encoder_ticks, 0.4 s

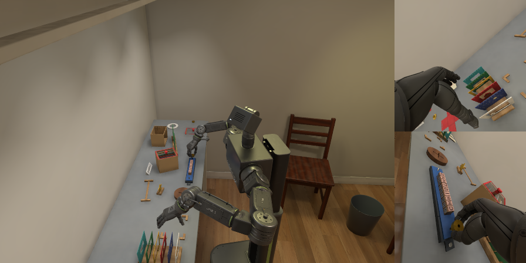R joints 108 125 -121 109 105 -53 -55, 279 -502 919, 0 0 -100, 86 51 0, 20, tips 12 22 104, 20 54 105, 6 56 105, -8 37 47, -18 35 42. L joints -49 105 60 121 82 -63 36, 481 289 1129, 0 0 -100, -98 20 0, 81, tips 13 10 103, 18 -89 104, 3 -90 105, -11 -90 102, -24 -88 86. Torso joints 763. Base. Camera 480 1131 2079, -12 -85 -50, -99 15 -2
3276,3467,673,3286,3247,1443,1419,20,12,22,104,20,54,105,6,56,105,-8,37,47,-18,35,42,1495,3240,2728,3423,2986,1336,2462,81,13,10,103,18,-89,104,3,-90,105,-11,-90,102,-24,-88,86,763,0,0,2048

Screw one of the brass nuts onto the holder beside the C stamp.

3276,3466,668,3284,3245,1448,1417,5,13,31,102,19,50,104,5,50,103,-8,36,47,-18,35,42,1495,3240,2728,3423,2986,1336,2462,81,13,10,103,18,-89,104,3,-90,105,-11,-90,102,-24,-88,86,763,0,0,2048
